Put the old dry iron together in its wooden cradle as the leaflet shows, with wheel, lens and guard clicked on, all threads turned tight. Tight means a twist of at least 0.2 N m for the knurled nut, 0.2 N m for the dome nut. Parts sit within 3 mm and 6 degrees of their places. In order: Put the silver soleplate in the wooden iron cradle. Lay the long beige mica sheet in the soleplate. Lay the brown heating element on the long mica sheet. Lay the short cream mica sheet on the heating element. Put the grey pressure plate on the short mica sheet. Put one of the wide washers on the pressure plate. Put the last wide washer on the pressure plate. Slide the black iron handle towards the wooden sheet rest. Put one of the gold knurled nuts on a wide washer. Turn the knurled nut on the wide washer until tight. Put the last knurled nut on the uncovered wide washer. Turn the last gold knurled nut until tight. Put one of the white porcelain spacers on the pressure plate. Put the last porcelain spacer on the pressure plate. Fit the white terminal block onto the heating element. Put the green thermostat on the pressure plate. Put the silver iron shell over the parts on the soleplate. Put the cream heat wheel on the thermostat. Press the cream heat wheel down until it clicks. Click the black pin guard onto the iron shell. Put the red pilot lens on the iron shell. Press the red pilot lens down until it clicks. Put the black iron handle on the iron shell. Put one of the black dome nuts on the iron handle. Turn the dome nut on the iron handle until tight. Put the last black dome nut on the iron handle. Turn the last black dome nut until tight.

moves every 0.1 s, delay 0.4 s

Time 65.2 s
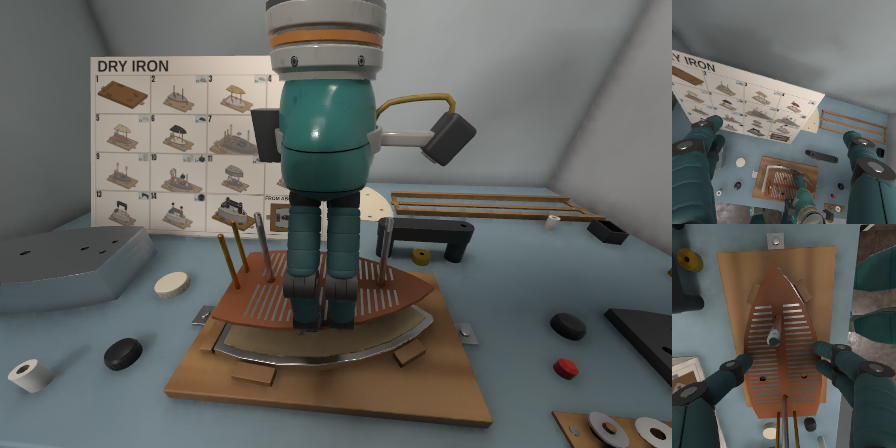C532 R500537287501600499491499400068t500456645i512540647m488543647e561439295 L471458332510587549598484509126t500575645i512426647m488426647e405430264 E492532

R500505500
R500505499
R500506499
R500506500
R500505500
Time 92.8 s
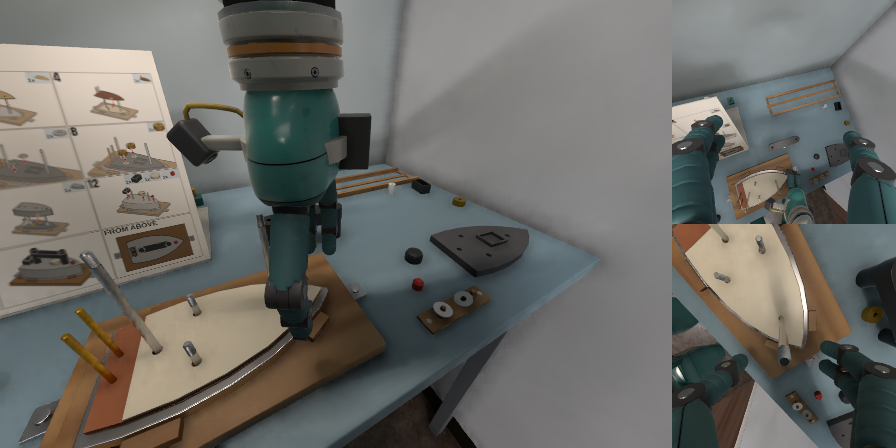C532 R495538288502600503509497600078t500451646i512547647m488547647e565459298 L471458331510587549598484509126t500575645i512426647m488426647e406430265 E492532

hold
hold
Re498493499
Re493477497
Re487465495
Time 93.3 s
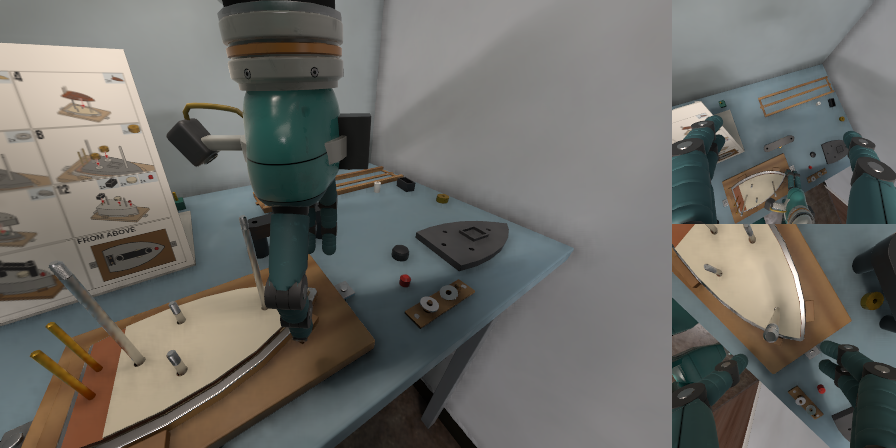C532 R495538288502600503509497600078t500451646i512547647m488547647e564459299 L471458331510587549598484509126t500575645i512426647m488426647e405430264 E492532

Re484461492
Re482462490
R500499501e481463488
Re479466486
R500499501e477467484
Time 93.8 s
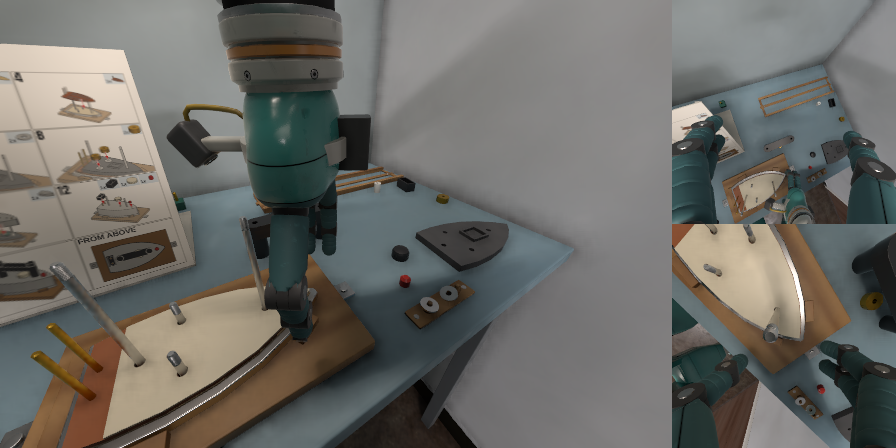C532 R495538288502600503509497600078t500451646i512547647m488547647e559447297 L471458332510587549598484509126t500575645i512426647m488426647e405430264 E492532

Re475469482
Re474473481
R500499501e475476480
Re484486487
hold
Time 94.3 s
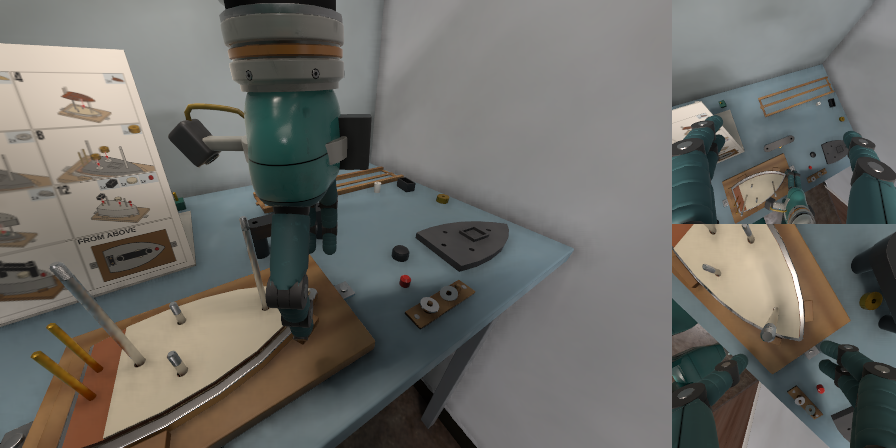C532 R495538288502600503509497600078t500451646i512547647m488547647e547428289 L471458332510587549598484509126t500575645i512426647m488426647e405430264 E492532

hold
R500499500501500500500
R500499500
R502500500t500494500i500506500m500506500
R507501504t500486500i500514500m500514500
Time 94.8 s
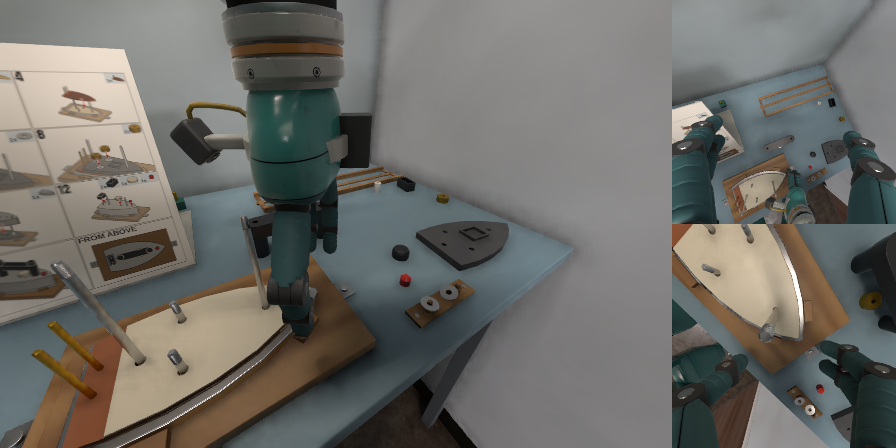C532 R495538288502600502509497600078t500451646i512547647m488547647e540422283 L471458332510587549598484509126t500575645i512426647m488426647e405430264 E492532

R514501510500499500500t500487500
R525502517500495500500
R535502522500492500500
R542503525499490501500e550509512
R544504527499489501500e563520514
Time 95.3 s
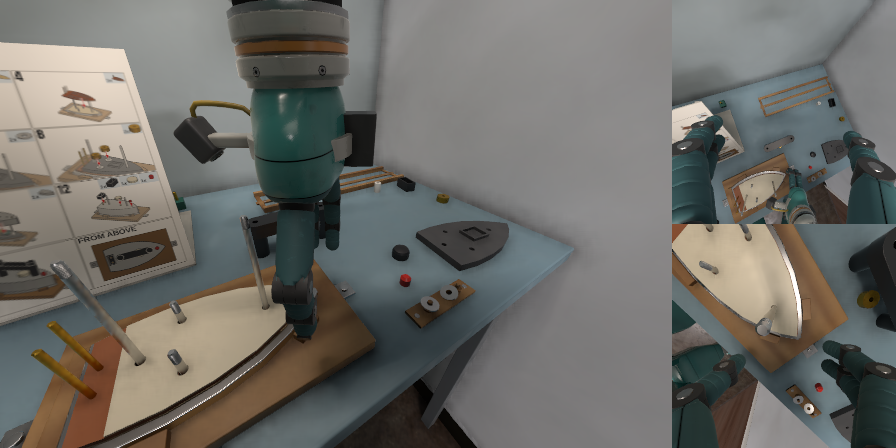C532 R497538290502600503508496600095t500443646i512556647m488555647e542421284 L471458331510587549598484509126t500575645i512426647m488426647e405430264 E492532

R546505528499488500500e563523510
R545504528499487500500e557523503
R544504528499487500500e552521498
R544503529500487500500
R544505527500488500500
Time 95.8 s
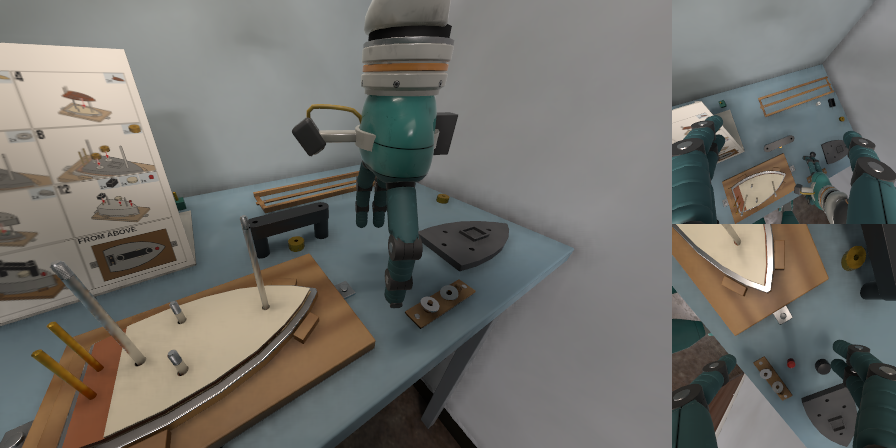C532 R518540303501600503491498600105t500438646i512561647m488560647e570429290 L471458331510587549598484509126t500575645i512426647m488426647e405430264 E492532

R541503527500489500500e533514492
R536503524499490500500e529517493
R529503519500493500500
R520502514501495500500
R512501508500497499500
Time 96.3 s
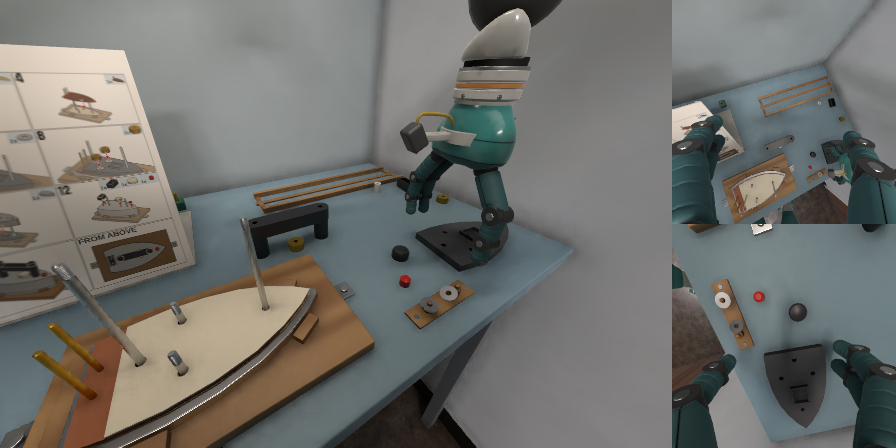C532 R542542318500600501468499595106t500438646i512561647m488560647e594438287 L471458332510587549598484509126t500575645i512426647m488426647e405430264 E492532

hold
R501500501
hold
hold
R500507500
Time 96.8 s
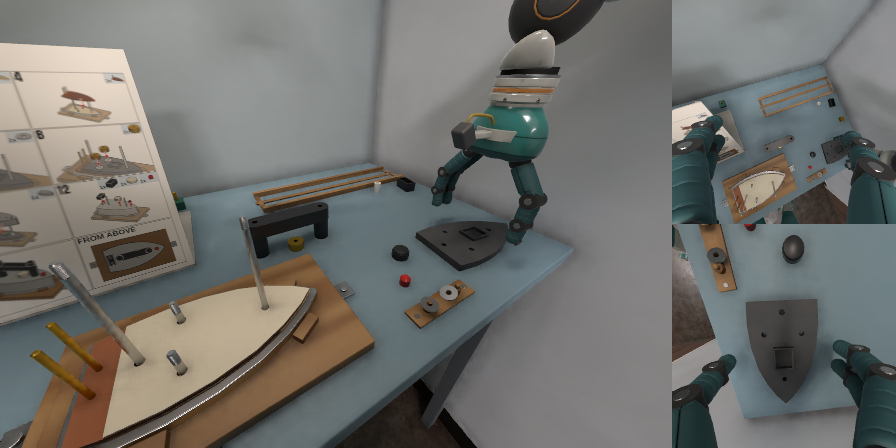C532 R555543326500600500459500591106t500438646i512561647m488560647e600442285 L471458331510587549598484509126t500575645i512426647m488426647e405430264 E492532

R501515500501501501500
R502521500
R502522500501501501500
R501517500
R500511500
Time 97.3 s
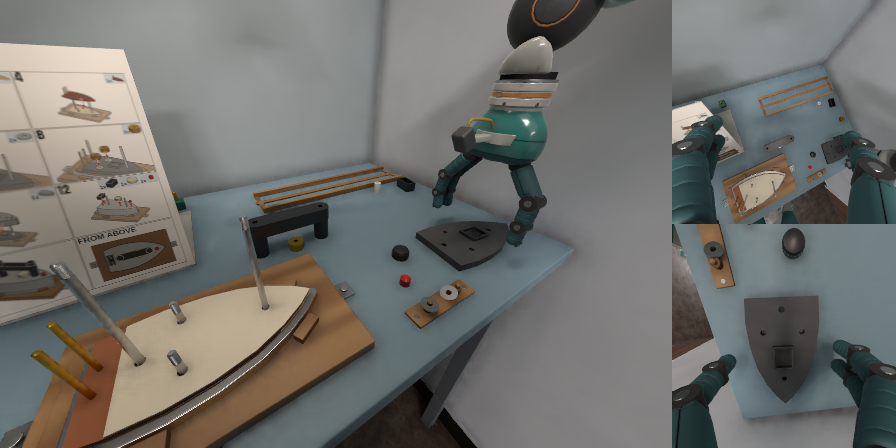C532 R555546326499600501459499591106t500438646i512561647m488560647e600444286 L471458332510587549598484509126t500575645i512426647m488426647e405430264 E492532

hold
hold
R501501500
hold
hold
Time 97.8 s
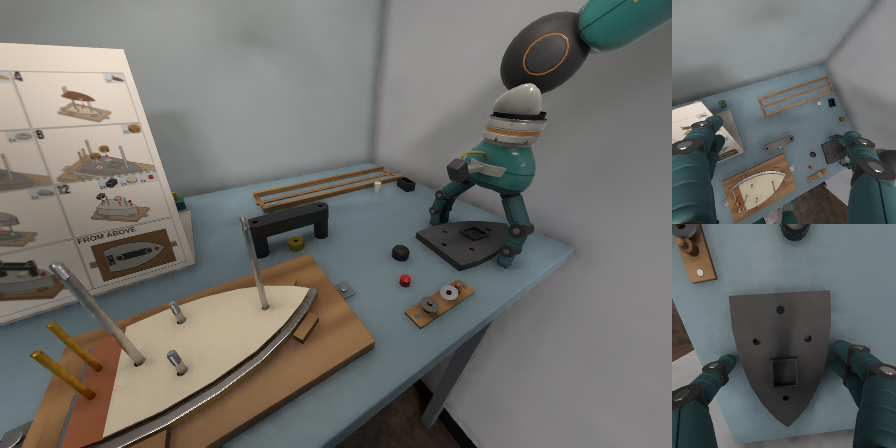C532 R555554326499600501460498592106t500438646i512561647m488560647e600448287 L471458332510587549598484509126t500575645i512426647m488426647e405430264 E492532

R501502500
R500503500500500499500
Rt500501500
hold
hold
Rm500500499
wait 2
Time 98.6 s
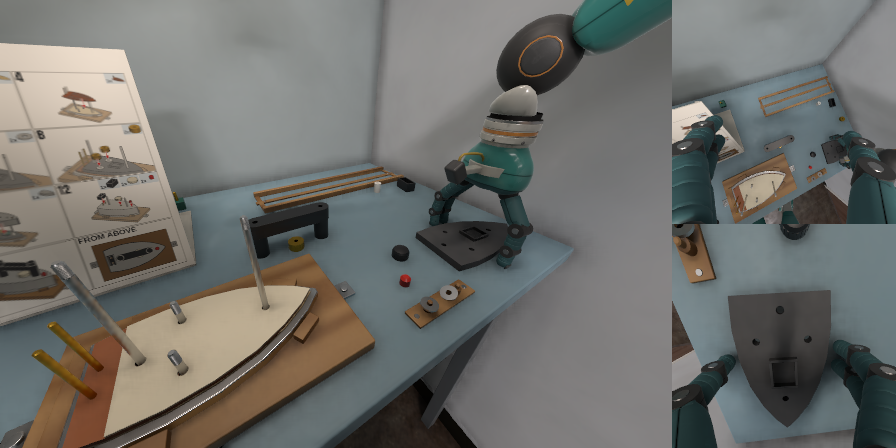C532 R555554326500600501460499592106t500437645i512561647m488561647e599448288 L471458332510587549598484509126t500575645i512426647m488426647e405430264 E492532

Rt500510501i500492500m500493500
R501502500t500513501i500489500m500487501
Ri500488500m500487500
R500502500t500511500i500488500m500487500
R500502500i500501500m500495500
Rt500504500i500499500m500499500
Rt500511501i500488500m500489500
R500501500t500526500i500474499m500476499
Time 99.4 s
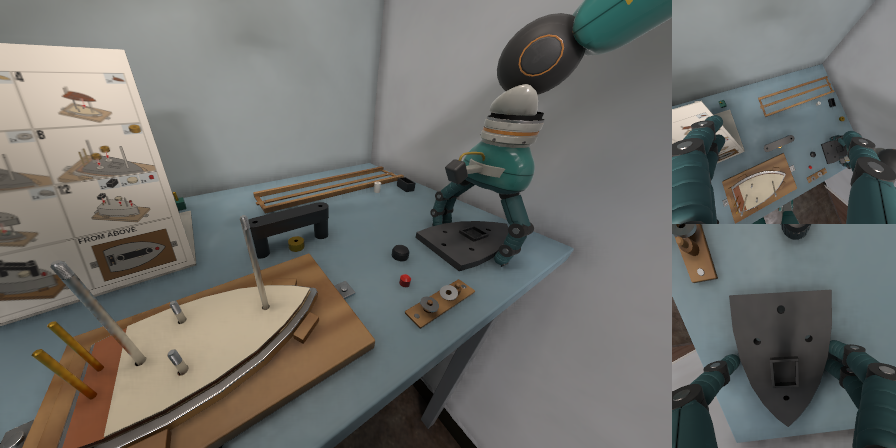C532 R555554326500600501460499592091t500444645i512553646m488550646e599448288 L471458332510587549598484509126t500575645i512426647m488426647e405430264 E492532

Rt500539495i500466496m500466495
Rm500468496
Rt500543492i500465495m500466494
hold
hold
